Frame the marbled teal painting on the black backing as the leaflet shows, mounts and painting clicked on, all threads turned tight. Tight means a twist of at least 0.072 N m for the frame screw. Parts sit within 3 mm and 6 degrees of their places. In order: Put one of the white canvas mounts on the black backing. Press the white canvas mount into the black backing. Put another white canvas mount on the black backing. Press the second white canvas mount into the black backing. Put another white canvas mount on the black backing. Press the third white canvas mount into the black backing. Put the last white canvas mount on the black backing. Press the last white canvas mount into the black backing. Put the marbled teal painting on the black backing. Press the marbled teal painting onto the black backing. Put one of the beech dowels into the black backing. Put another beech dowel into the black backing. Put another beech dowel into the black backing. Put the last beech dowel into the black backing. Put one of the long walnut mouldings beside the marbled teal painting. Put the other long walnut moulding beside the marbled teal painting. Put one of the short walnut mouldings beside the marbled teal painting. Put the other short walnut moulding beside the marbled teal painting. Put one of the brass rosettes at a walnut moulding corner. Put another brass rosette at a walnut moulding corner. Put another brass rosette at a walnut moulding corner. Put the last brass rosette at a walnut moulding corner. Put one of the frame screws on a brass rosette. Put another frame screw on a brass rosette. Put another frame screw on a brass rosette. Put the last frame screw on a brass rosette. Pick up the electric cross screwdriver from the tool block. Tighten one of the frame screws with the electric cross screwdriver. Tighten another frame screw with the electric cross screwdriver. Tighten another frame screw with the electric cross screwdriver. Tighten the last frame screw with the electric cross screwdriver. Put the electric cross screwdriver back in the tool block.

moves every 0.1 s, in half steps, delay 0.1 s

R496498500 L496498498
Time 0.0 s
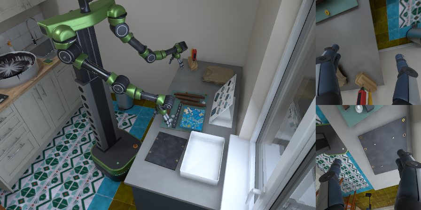C542 R496806549500600500579500439126t500425646i512574647m488574647e429725557 L534804738500600500421500561126t500575645i512426647m488426647e471747688

hold
hold
hold
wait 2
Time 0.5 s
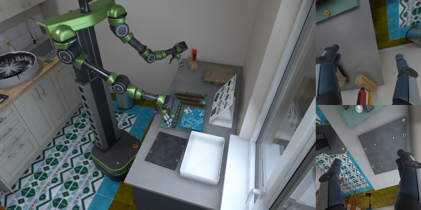C542 R496806549500600500579500439126t500425646i512574647m488574647e429724557 L534804738500600500421500561126t500575645i512426647m488426647e471747688

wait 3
R490500498500502500500
R474518485499514502500
R454538472498528504500
R428560455496546505500
R409572444495556506500
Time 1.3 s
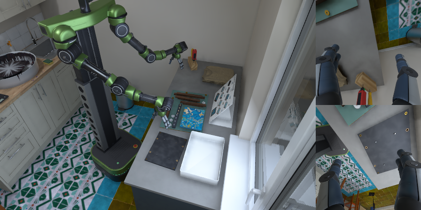C542 R491811546498600499571501430126t500425646i512574647m488574647e424730556 L534804738500600500421500561126t500575645i512426647m488426647e471747688

R393578441495562506500
R384576441495564506500
R379570443495566506500 L497498501
R373562445495566506500
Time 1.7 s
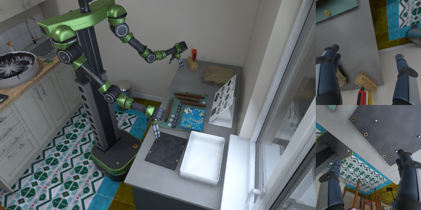C542 R476821538494600498548501412126t500425646i512574647m488574647e412742553 L534804738500600500421500561126t500575645i512426647m488426647e471747688

R370554448497566507500
R364546451496564509500
R361538452496564509500
R358530455496562509500
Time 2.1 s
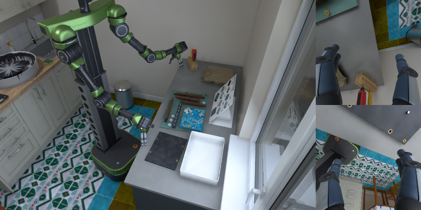C542 R454831529489599499510500400126t500425646i512574647m488574647e389756554 L534804738500600500421500561126t500575645i512426647m488426647e471746688

R355522456497562507500
R353516460497562507500
R352508461496562509500
R353504464496562509500
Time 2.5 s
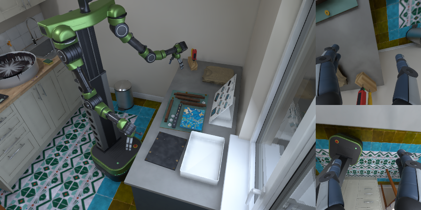C542 R431834522485599502476498403126t500425646i512574647m488574647e371762559 L534804738500600500421500561126t500575645i512426647m488426647e471746688

R352498468495562511500
R352494472495562511500
R350490476497562512500
R350486480495562511500
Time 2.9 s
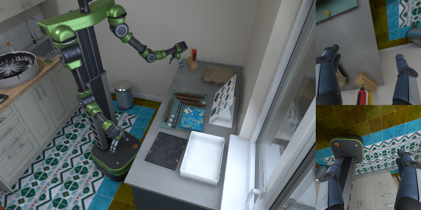C542 R411833518481598505449494414126t500425646i512574647m488574647e361765566 L534804738500600500421500561126t500575645i512426647m488426647e471746688

R350482485495564511500
R349478488495566511500
R349476491494568513500
R350474496492568512500
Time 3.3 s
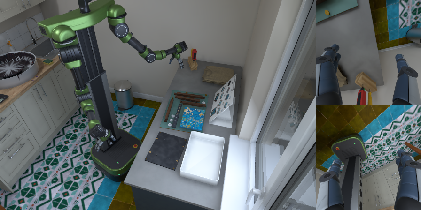C542 R385830516479597511420489441126t500425646i512574647m488574647e351765579 L534804738500600500421500561126t500575645i512426647m488426647e471746688

R350472500491570514500
R350470504489570515500
R350468509489572515500
R350468513488574516500
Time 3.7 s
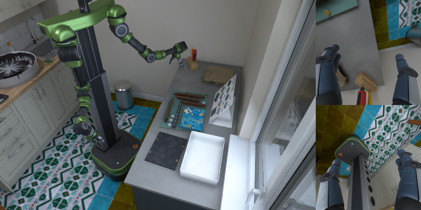C542 R362825516478596514405482475126t500425646i512574647m488574647e352764589 L534804738500600500421500561126t500575645i512426647m488426647e471746688

R353466517488576516500
R352464519487576518500
R354464524484576519500
R352462528484576519500
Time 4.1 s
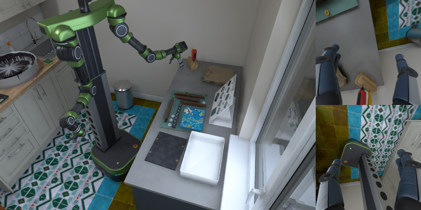C542 R340820519477596517405474517126t500425646i512574647m488574647e359763595 L534804739500600500421500561126t500575645i512426647m488426647e472746688

R355462531484576521500
R355460536484576521500
R360458538484574521500
R364458540485572522500
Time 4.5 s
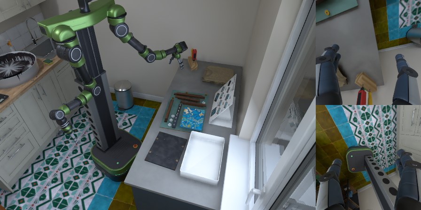C542 R318814525475595519423469556126t500425646i512574647m488574647e366762595 L534804738500600500421500561126t500575645i512426647m488426647e471746688

R379460536486564520500
R400466530488552516500
R433478521492534512500
R462488511
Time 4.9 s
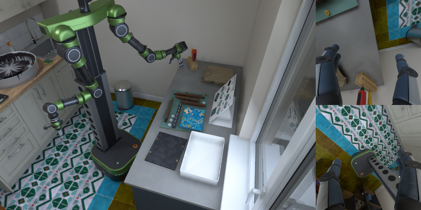C542 R302808530473594520446468578126t500425646i512574647m488574647e370763590 L534804738500600500421500561126t500575645i512426647m488426647e471746688

hold
R491498500
hold
hold
hold
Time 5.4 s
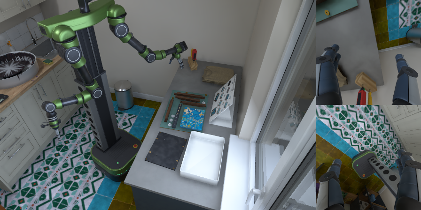C542 R300807531472594521449467580126t500425646i512574647m488574647e370763590 L534804738500600500421500561126t500575645i512426647m488426647e472746688

hold
R496502498
R495502497
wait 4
B503505500
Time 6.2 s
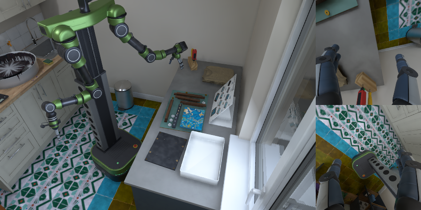C542 R300808530472594521449467580126t500425646i512574647m488574647e369763590 L534804738500600500421500561126t500575645i512426647m488426647e472746688

B509512500
B516522500
B522530500
B527539500
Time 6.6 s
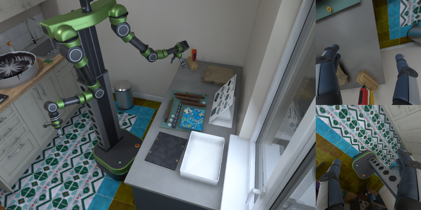C542 R308808533473594521449467580126t500425646i512574647m488574647e379763592 L542803741500600500421500561126t500575645i512426647m488426647e481746691

B531545500
B535551500
B538554500
B540556500
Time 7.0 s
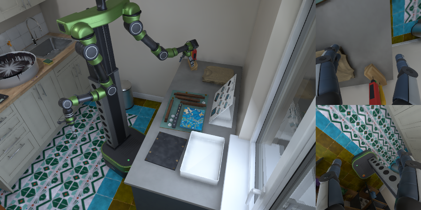C542 R333808541472594521449467580126t500425646i512574647m488574647e403763600 L567804749500600500421500561126t500575645i512426647m488426647e505746699

B540556500
B539556500
B537554500
B535550500
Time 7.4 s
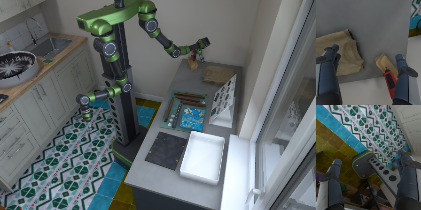C542 R361808549472594521449467580126t500425646i512574647m488574647e430763608 L595805757500600500421500561126t500575645i512426647m488426647e532746707

B531544501
B527537501
B521529500
B515521499
